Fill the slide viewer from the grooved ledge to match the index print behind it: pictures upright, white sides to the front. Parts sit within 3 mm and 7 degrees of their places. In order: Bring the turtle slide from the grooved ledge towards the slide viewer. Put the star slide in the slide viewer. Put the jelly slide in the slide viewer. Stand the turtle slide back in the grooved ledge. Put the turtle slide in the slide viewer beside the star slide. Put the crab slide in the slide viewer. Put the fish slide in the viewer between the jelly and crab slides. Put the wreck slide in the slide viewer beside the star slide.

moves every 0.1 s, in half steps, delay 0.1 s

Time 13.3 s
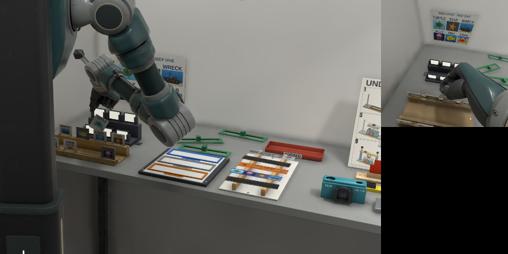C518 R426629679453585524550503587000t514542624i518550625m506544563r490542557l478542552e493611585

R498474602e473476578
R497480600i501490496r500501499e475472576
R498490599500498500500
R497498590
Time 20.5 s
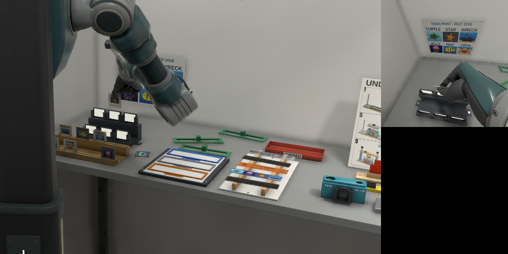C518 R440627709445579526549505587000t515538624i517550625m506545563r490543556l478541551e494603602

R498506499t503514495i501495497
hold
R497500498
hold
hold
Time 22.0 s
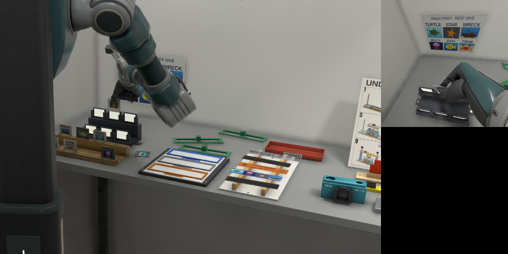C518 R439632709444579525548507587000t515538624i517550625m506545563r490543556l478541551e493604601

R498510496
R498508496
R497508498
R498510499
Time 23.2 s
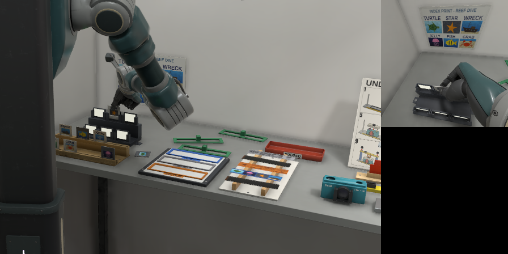C518 R439639709444579525548507587000t515538624i517550625m506545563r490543556l478541551e491605600

hold
hold
R498498496t503511497i501497499
R497496498t501504499i500499500
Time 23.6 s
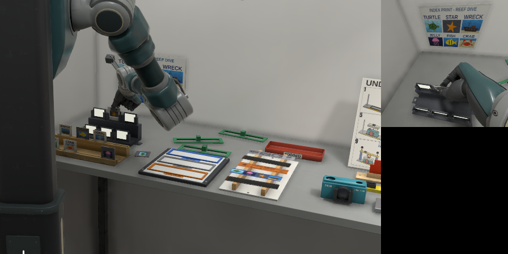C518 R439639709444579525548507587000t515538624i517550625m506545563r490543556l478541551e491606600

Rt500499500i500501500
Rt500499500
R498498496t500498500i500502501
R498494496t500499499i499504501e508492503
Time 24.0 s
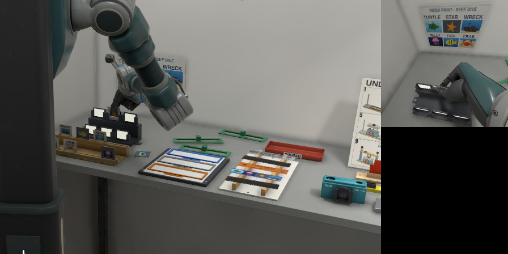C518 R439639709444579525548507587000t515535625i517550625m506545563r490543556l478541551e491606600

R498480496t500496499i498509501m500500502r500499501l500499501
R499464492500496500500t500490499i497517500m500499506r500497503l501498503
R500464480498476496500t500488500i498519500m500498507r500498506l501498505
R500472467497456490500t500493500i499513499m500499507
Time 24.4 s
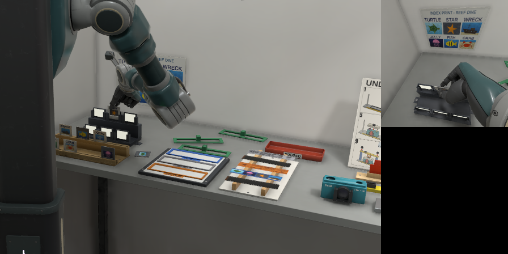C518 R439635708444579524548507588006t515530624i516558627m506544565r490541557l478540552e493604600

R502482461498440489500t500499500i500503499m500500505r500500503
R499490459500432487500t500503500m500500502r500500502l500500502
R499494459501428486500m500500502r500500502
R497496458502428487500r500500502l500500502
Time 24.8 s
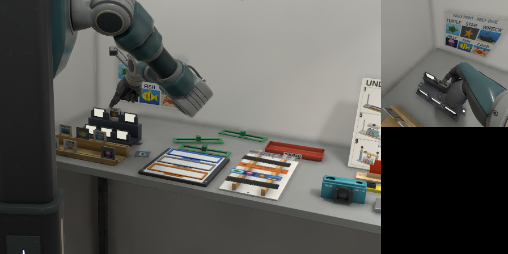C518 R439632700445584502511505599016t515525624i515568625m506543573r490540563l479539557e505595602

R497496458504428488500r500500502l500500502
R495498456506430489500r500500502
R495500456508430489500
R497502455510428490500
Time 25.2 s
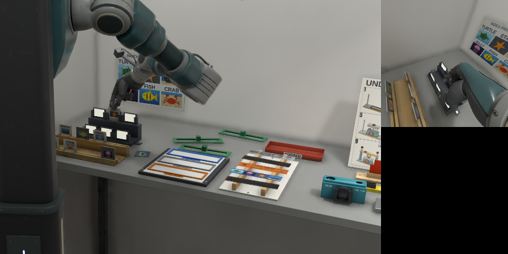C518 R440632691459589479460503592014t515526624i515568625m506543574r490540565l478539559e509588606

R495504454512428491500
R494504455513428492500
R495504454514430495500
R495504454514430495500
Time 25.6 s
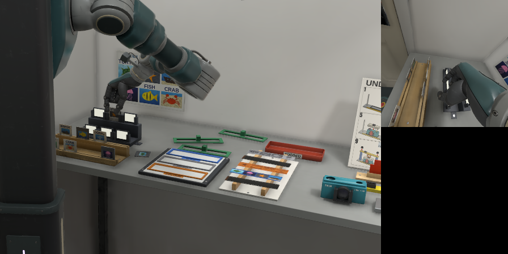C518 R440633681478593471420500560014t515526624i515568625m506543574r490540566l478539559e508586609

R496508452514430498500
R498508453514430498500
R498508453514430501500
R496508452515430504500
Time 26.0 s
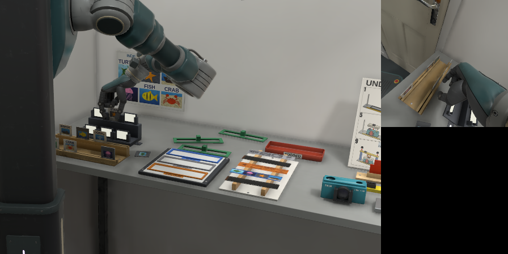C518 R440634672494596474401498513014t515526624i515568625m506543574r490540566l478539559e506586612

R498512453514430505500
R498512453512430507500
R498512453511430508500
R500514454513430510500
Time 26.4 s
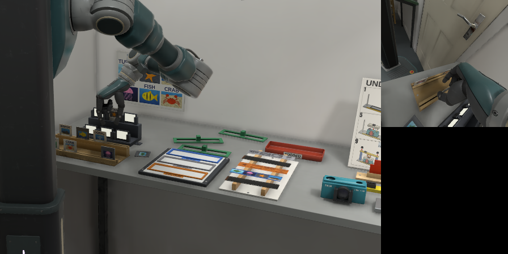C518 R441637662501599484407495462014t515526624i515568625m506543574r490540566l478539559e503587614

R501516456512430511500e494498508
R500520454509432512500e495500506
R501528453506448509500
R501540453502464507500
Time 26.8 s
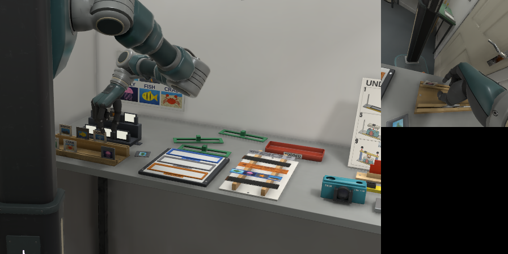C518 R441641654499600493438494422014t515526624i515568625m506543574r490540566l478539559e502587615

R501544466500482503500
R500540480
R498528493500500500500
R497516498
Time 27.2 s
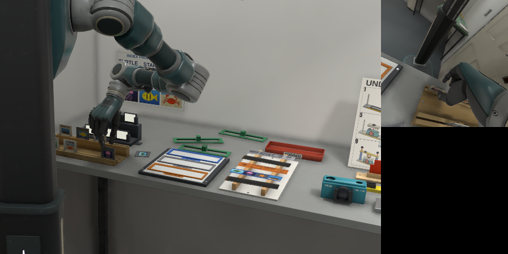C518 R441649646497600494453493412014t515526624i515568625m506543574r490540566l478539559e502590612

R497508498
hold
hold
R498500499
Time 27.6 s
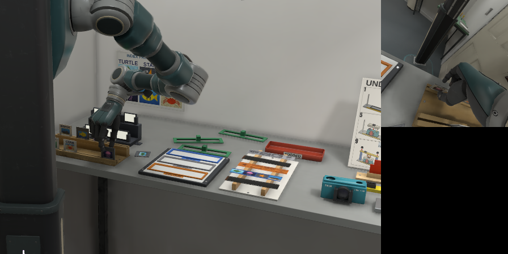C518 R441652646497600494452493412014t515526624i515568625m506543574r490540566l478539559e501591612

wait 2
R500502500t500502500i500498500
R503504500503500500500t500504500i500495500
R501504498
Rt500503500i500495500
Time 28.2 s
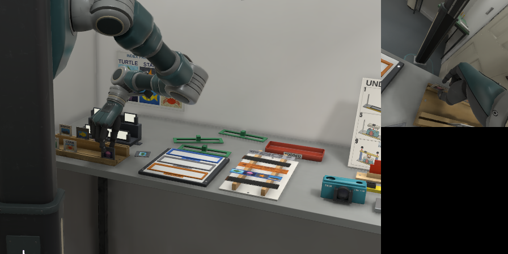C518 R442652647497600495452494412010t515529624i515565625m506543574r490540566l478539559e501591612

Rt500503500i500495500
Rt500503500i501495500
Rt500503500i501495500
Rt500503500i501495500
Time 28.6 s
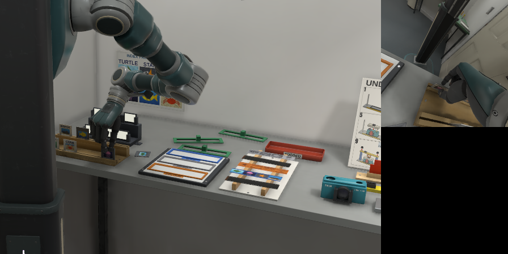C518 R442653647497600495452494412004t515532624i516559626m506543574r490540566l478539559e502591611

Rt500503500i500495500
Rt500504500i500495500
Rt500504500i501495499
Rt500504500i501497499
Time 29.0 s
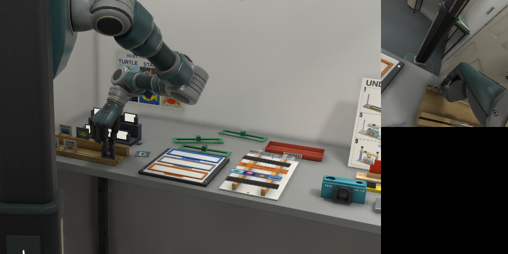C518 R442653647497600495452494412000t515536624i516553626m506543574r490540566l478539559e502591611

Rt500501499i500497499
Rt500505498i501493498m500500499r500500499l501500499
R498498499t501509497i502489496m500500497r500500497l501500497
R498494499t501511497i502488496
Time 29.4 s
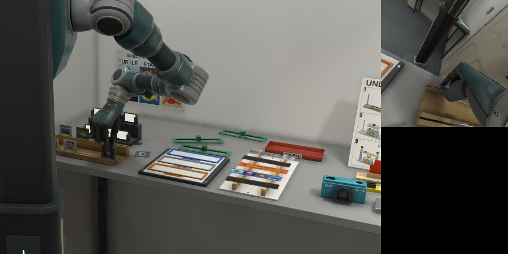C518 R442653647497600495452494412000t515537624i517551625m506543573r490540565l479539559e502591611

R498480499m500500497r500500497l501500497
R498466499500502500500m500500497r500500497
R496454505500510500500m500500497r500500497l500500498
R494448511500520500500i502490496m500500497r500500497l500500498
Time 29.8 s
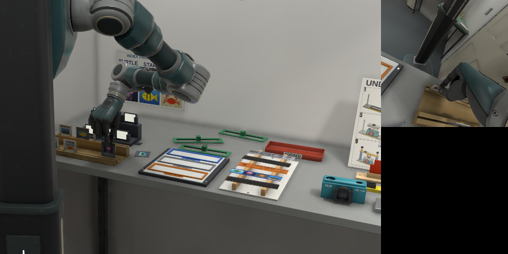C518 R442648647497600495451494413000t515537624i517550625m506543569r491540561l479539555e503590611

R489450517500540500500
R487460523500560500500i501491496m500500497r500501497l500501498
R487470528500570500500
R487474530500572500500t502512496i501493498m500500497
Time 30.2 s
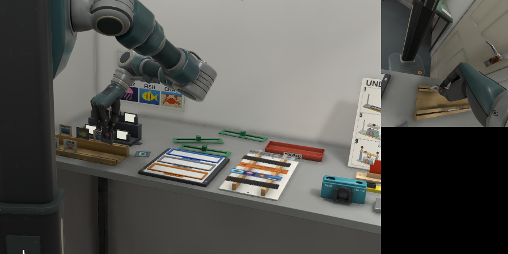C518 R440638651495600496425494434000t515536625i517549625m506543566r491540558l479540553e507588609

R485476533500572500500m500501498r499501499l500501499e525494477
R482480537500570500500
R481484538500570500500
R482488537500572500500i502490496m500501499r500502499l500501499
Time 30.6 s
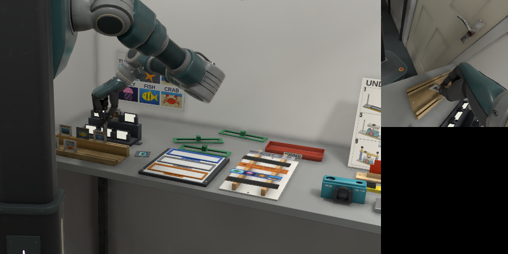C518 R437634659494600498402494480000t515538624i517551625m506544563r490541557l478541551e512587605

R482488537503572500500
R481490538503570500500
R481492538500570500500
R479494537500570500500
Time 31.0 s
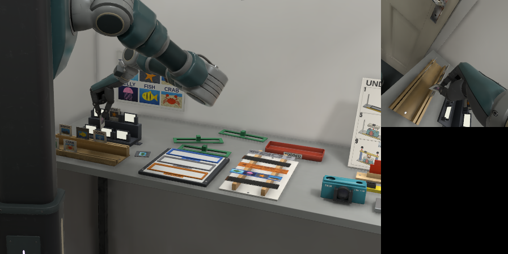C518 R433631668494600501405494531000t515538624i517551625m506545562r490543556l478542551e513588601

R478496539500572500500
R480496540500572500500
R480498540500572500500
R480500540501572498500
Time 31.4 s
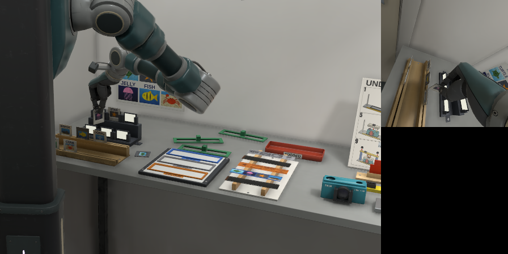C518 R429631677495600503433494574000t515538624i517551625m506545562r490543556l478542551e508593601

R478502539500572497500
R481504538498572499500
R481504538498572499500
R481506538500572497500
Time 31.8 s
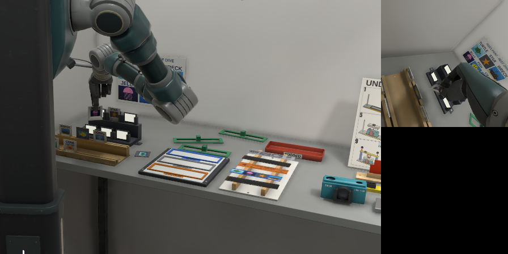C518 R426631686496600504479495598000t515538624i517551625m506545562r490543556l478542551e494602603

R480508540500572497500
R479510537500570497500
R479512537500564497500
R481514538500554497500
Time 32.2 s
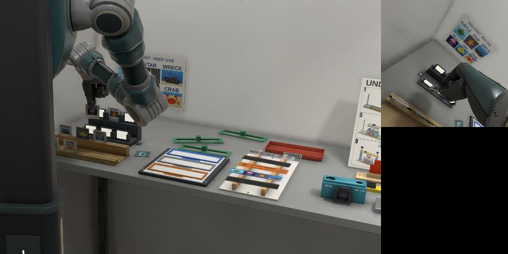C518 R422633695499600504530496595000t515538624i517551625m506545562r490543556l478542551e474606609

R483522532498532499500
R486524525
R493520512t503511496
R498512503
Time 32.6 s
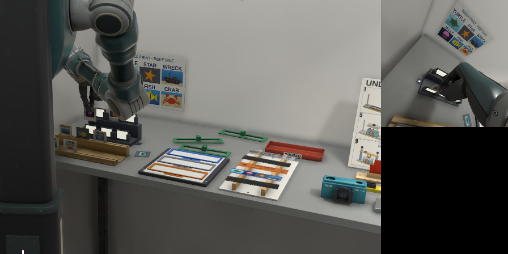C518 R419638701500600503548497588000t515538624i517551625m506545562r490543556l478542551e461604614

R498508499
hold
hold
R497500498
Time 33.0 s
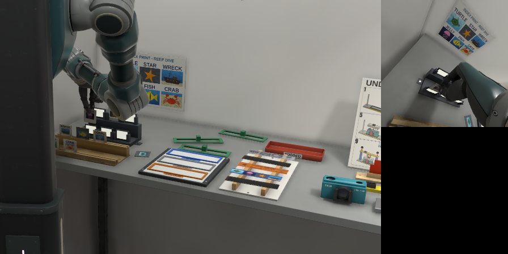C518 R419639702500600504548497588000t516538624i517551625m506545562r490543556l478542551e461604614

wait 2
R500498497501500498500
R498502496505500496500
R496508495508500496500
R496510495508498496500
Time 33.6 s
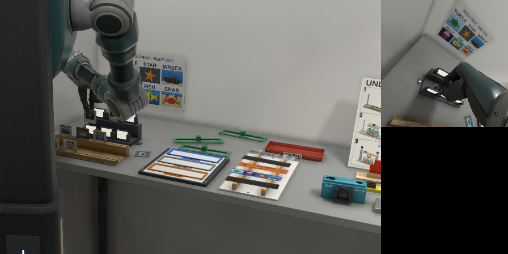C518 R419640702502600506548494588000t516538624i517551625m506545562r490543556l478542551e461605614

R498510496506498495500
R498512496
R498512499
R498510499
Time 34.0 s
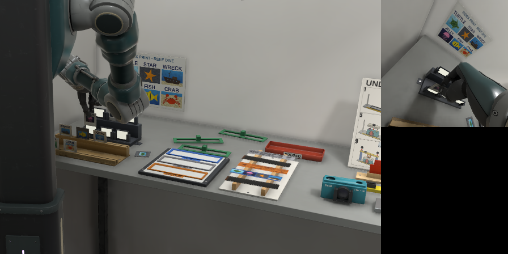C518 R419642701504599509547490588000t516538624i517551625m506545562r490543556l478542551e461606612

R498508499
R498510499
R498510499
R500510497
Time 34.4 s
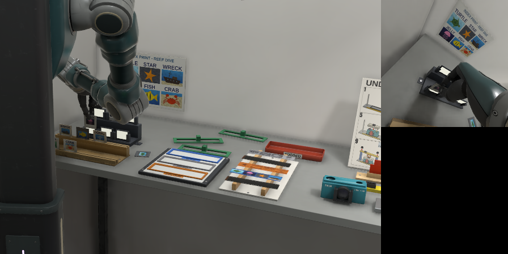C518 R419645702504599509547490588000t516538624i517551625m506545562r490543556l478542551e461606612

R497510498e503496502
R498510499
R498508499
R500510497
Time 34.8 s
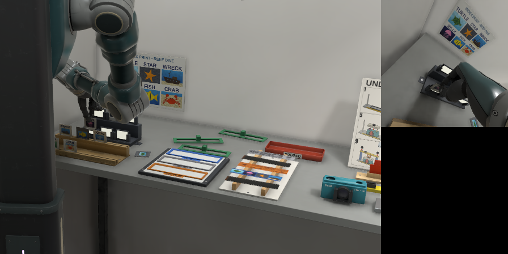C518 R419647702504599509547490588000t516538624i517551625m506545562r490543556l478542551e461606612

R497510498
R497510498
R497510498
R500510497
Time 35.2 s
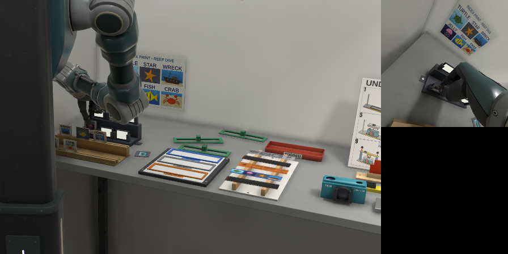C518 R419649702504599509547490588000t516539624i517551625m506545562r490543556l478542551e461606611

R498510499
R498506499
R498498499
hold
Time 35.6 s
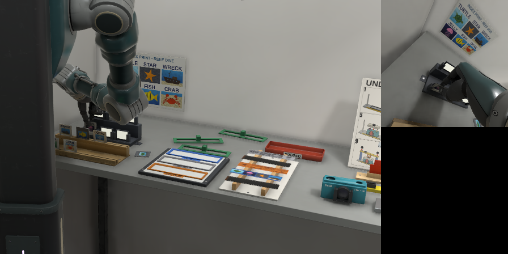C518 R419650702504599510547490588000t516538624i517551625m506545562r490543556l478542551e460606611

R500500497
hold
hold
hold
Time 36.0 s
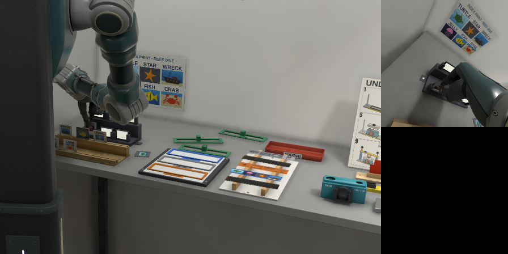C518 R419650702504599509547490588000t516538624i517551625m506545562r490543556l478542551e461606611

Rt502509497i501491497
R497498498t501504499i500496499
Rt500499500i500500499
Rt500499500i500501500
R498498496t500499500i500502500
R498496496t501498499i500504500
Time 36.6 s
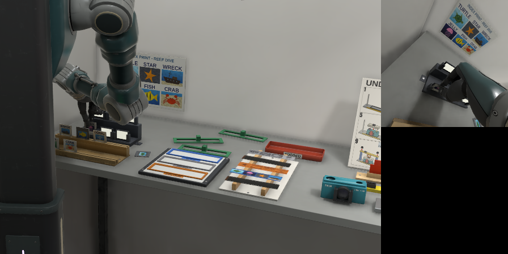C518 R419650702504599509547490588000t516536624i517551626m506545562r490543556l478542551e460606611

R499482494t500496500i499507500m500500501
R503466492t500493500i499510498m500499505r500499502l500499501
R518462483501494498500t499496501i498512498m500499506r500498506l501498505
R535472474500486500500i499507500m500498505r500499504l500498504
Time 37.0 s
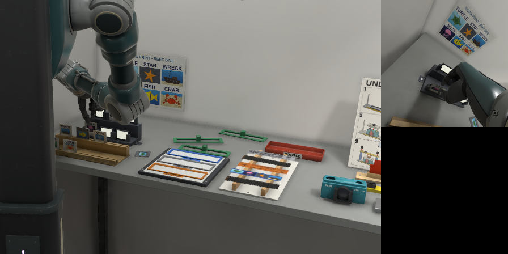C518 R419646700504599509546490588005t516531624i516558624m506544566r490542557l478541551e461606611

R538484473498476499500m500498504r500497504l501499506
R531490479498470499500t500501500i500499501m500499504r500498504
R525496481498466499500m500500502l501500504
R525498481497464500500m500500502l500500502
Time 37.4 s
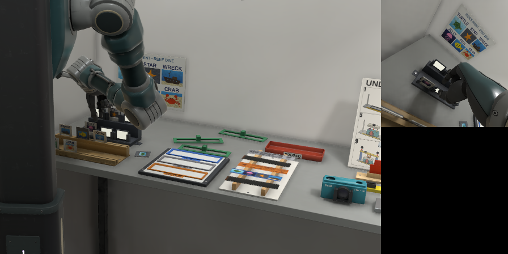C518 R427643696503599510530490595007t515531624i515564626m507542571r490539563l479539558e473608607

R525496481497464500500m500501502r500500502
R526498479498464499500r500501501e565482487
R526498479498466499500r500501501
R526500482498466499500m500501501
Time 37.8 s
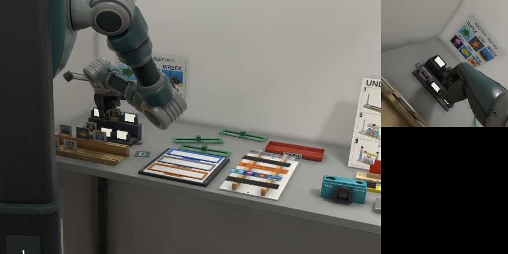C518 R433642692502600509503491600007t515531624i516563626m507543573r490540565l479539560e487606603

R525500481498464499500
R525500481498464499500
R525500481497466498500
R525500481498466499500
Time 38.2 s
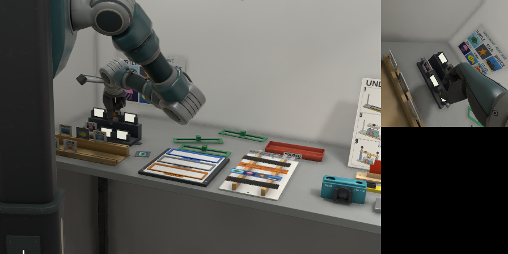C518 R438643688501600508478492597007t515531624i516563626m507544574r490540566l479539560e499601599

R525500481498464499500
R527502481500464497500
R525504481500464497500
R523504480498464499500
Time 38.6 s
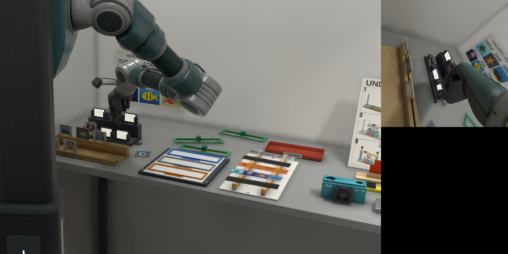C518 R444643684501600508453494588007t515531624i516563626m507544574r490540566l479539560e509594598

R525502481498466499500
R525502481500466497500
R526504479500466497500
R525504481500464497500
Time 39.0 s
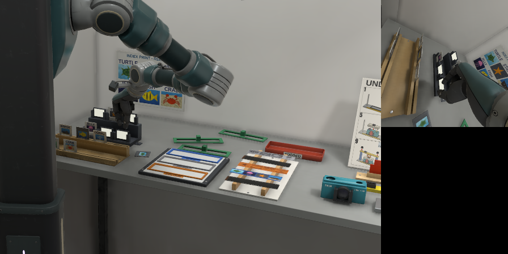C518 R449644681500600507432495573007t515531624i516563626m507544574r490540566l479539560e517587597

R525506481500464497500
R525506481500464497500
R525506481500464497500
R523506480500464497500
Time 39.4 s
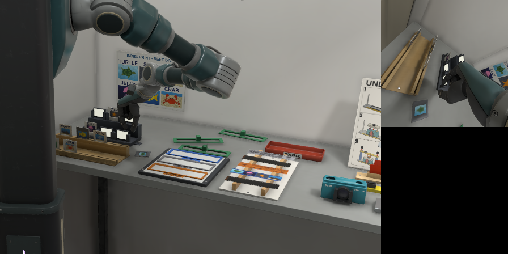C518 R455645677500600508415496553007t515531624i516563626m507544574r490540566l479539560e521582596

R523506480500466497500
R523506480500466497500
R525508481501464498500
R522510481501464498500
